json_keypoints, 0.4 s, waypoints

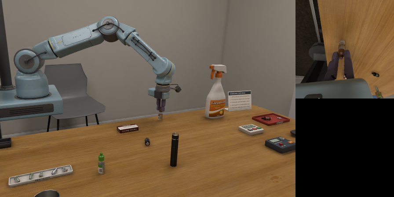R 597 -340 63, 1 1 -100, 34 -94 -1, 15. Camera 31 -1293 431, 44 85 -28, 89 -45 3
{"arm": {"points": [595.7, -341.4, 182.8, 590.7, -323.6, 63.0, 602.4, -356.6, 62.7]}}

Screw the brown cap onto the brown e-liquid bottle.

{"arm": {"points": [588.1, -339.5, 168.6, 592.6, -330.6, 48.6, 581.6, -347.3, 48.6]}}
